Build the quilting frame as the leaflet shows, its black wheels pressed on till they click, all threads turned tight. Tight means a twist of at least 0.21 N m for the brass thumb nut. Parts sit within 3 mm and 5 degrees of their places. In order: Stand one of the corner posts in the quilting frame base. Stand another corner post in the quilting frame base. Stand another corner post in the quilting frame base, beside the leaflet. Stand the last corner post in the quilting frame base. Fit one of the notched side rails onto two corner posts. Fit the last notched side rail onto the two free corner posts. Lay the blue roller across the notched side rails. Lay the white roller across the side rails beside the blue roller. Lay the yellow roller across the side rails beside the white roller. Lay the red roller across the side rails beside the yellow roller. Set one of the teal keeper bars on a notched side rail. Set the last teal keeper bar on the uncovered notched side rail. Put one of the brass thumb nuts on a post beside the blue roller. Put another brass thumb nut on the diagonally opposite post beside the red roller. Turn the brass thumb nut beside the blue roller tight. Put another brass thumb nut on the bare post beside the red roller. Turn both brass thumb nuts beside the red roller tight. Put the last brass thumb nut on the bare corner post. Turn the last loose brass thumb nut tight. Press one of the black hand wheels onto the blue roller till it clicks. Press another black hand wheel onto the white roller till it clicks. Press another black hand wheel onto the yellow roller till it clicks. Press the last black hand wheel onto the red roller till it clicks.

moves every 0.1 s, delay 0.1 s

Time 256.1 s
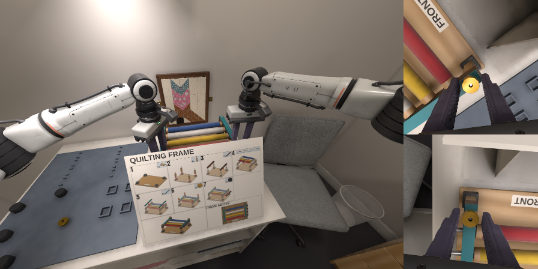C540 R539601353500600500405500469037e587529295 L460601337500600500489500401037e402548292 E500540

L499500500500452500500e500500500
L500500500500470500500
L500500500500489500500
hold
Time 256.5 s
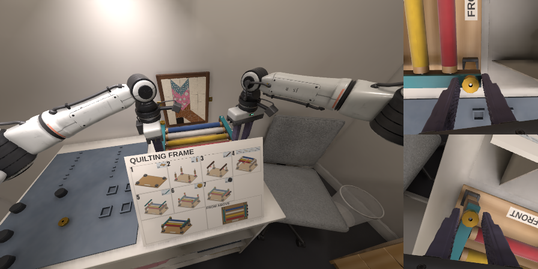C540 R538602353499600500409499459037e587529295 L460602337500600500535500406037e402549292 E500540

R500500500500500500463 L500500500501500500463
hold
R500500500
hold
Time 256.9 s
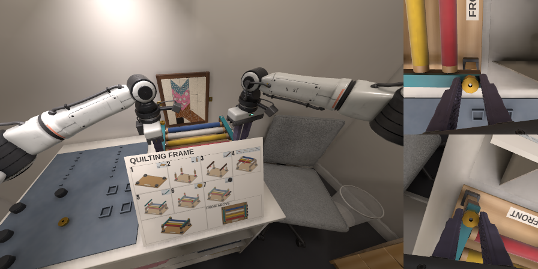C540 R538602353499600500409499459026e587529295 L460602337500600501535501406027e402549291 E500540

hold
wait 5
R500500500500522499500 L501500499499522500500
R500500500500544499500 L500500500500544500500
R500500500500551500500 L500500499500552500500
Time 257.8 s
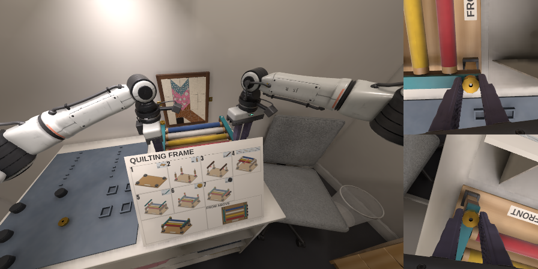C540 R538602353500600500402500481026e587529295 L460602337500600500513500401026e402549292 E500540

R500500500500552500500e498494500 L500500500500552500500
R500500500500552500500 L500500500500552500500
R500500500500552500500 L500500500500552500500e500494501
R500500500499552500500 L500500500500552500500
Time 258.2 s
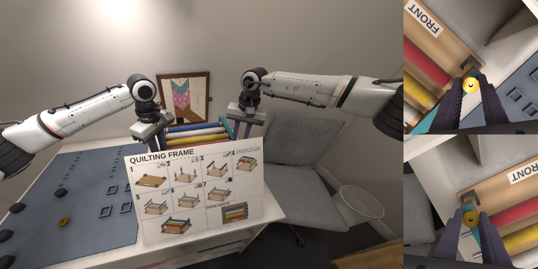C540 R538601353500600500416500555026e586527295 L460601337500600500440500420026e402547292 E500540

R500500500499552500500 L500500500500552500500
R500500500500552500500 L500500500500552500500
R500500499500552500500 L501500500500553500500
R500500500500553500500e498493500 L501500500500553500500e499496501
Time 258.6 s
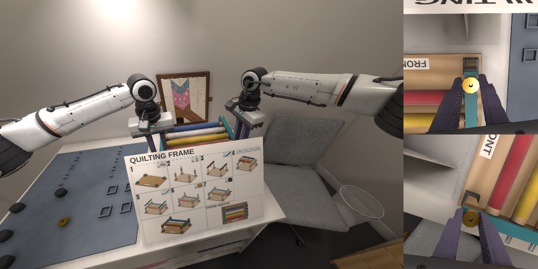C540 R539601353500600500479500598026e586526295 L460601337500600500401500486026e402547292 E500540

R500500500499553500500 L501500500500552500500
R499500500499552500500 L500500500500552499500
R499500499500552500500 L500500500500552499500
R499500499500552500500 L501500500500552499500
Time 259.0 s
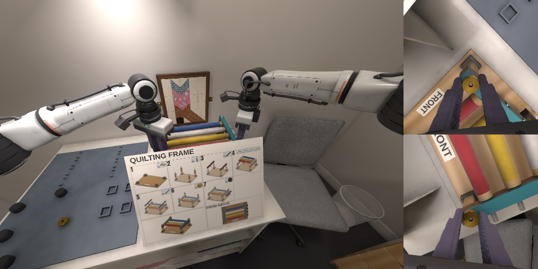C540 R539601353500600500555500584026e585523295 L460602337500600500420500560026e401546292 E500540

R500500500500552501500 L501500500500552500500e498496499
R500500500500552501500 L501500499500553500500
R499500500500553501500e498493499 L500500499500553500500
R499500500500553500500 L500500499500552500500
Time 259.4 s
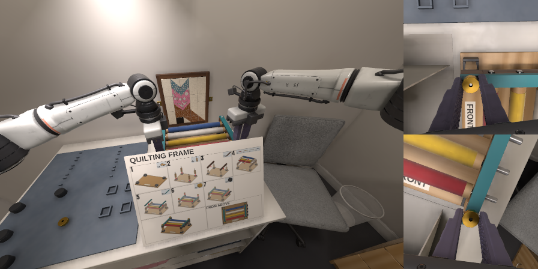C540 R539601353500600500598500521026e584521295 L460601337500600500486500599026e401544292 E500540

R499500500500552500500 L500500499500552500500
R500500500500552501500 L501500499500553500500
R500500500500552501500 L501500499500553500500e500498500
R500500500500553500500 L501500499500553500500
